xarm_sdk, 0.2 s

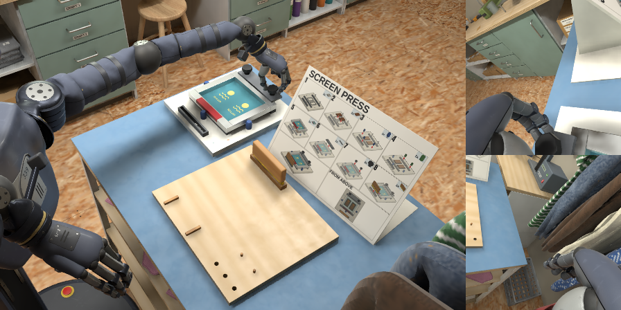R 362 -200 1199, 0 0 -100, 100 0 0, 96, tips 15 -12 123, 21 106 124, 4 106 125, -13 107 122, -28 104 102. L 602 660 947, 0 0 -100, -100 6 0, 29, tips 15 -24 124, 24 -68 125, 6 -68 125, -10 -43 56, -22 -42 51. Base. Camera 659 -585 1933, -10 68 -72, 99 15 0
right.set_servo_cartesian([361.8, -200.1, 1199.4, -180.0, 0.0, 90.0])
right.set_gripper_position(850)
right.move_thumb(14.9, -12.1, 123.1)
right.move_index(21.1, 105.7, 124.2)
right.move_middle(3.9, 106.3, 125.3)
right.move_ring(-12.5, 106.7, 121.6)
right.move_little(-28.1, 104.4, 102.2)
left.set_servo_cartesian([601.6, 660.4, 947.0, 179.9, -0.2, -93.5])
left.set_gripper_position(254)
left.move_thumb(15.5, -24.1, 124.2)
left.move_index(24.3, -67.7, 125.5)
left.move_middle(5.7, -67.9, 125.1)
left.move_ring(-10.0, -43.1, 55.7)
left.move_little(-21.9, -41.7, 50.8)
base.move(0.0, 0.0, 0.0)

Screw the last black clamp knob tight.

right.set_servo_cartesian([361.8, -200.6, 1199.3, -180.0, 0.0, 90.0])
right.move_thumb(14.9, -12.0, 123.1)
left.set_servo_cartesian([601.8, 660.6, 948.8, 179.9, -0.2, -89.5])
left.set_gripper_position(260)
left.move_thumb(15.5, -22.1, 124.2)
left.move_index(24.3, -68.7, 125.5)
left.move_middle(5.7, -69.9, 125.1)
left.move_ring(-10.2, -43.4, 55.6)
left.move_little(-21.5, -41.7, 50.7)
